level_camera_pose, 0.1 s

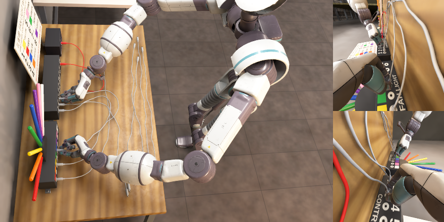R -311 1561 988, -85 51 -16, 11 -12 -99, 0, tips 17 46 153, 27 70 155, 9 56 79. L -271 1561 693, -86 51 -6, 14 13 -98, 0, tips 19 -46 153, 24 -72 155, 9 -56 78. Base. Camera 1608, 13 85 52, 99 -15 0
R422890497415551484511488401000t500500500i500500500m500500500 L432890423414551494514513402000t500500500i500500500m500500500 B500500500

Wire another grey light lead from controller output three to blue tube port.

R420891497415550484512488401000t511526491i503475490 L430891423414551494514513402000t506475490i504525490
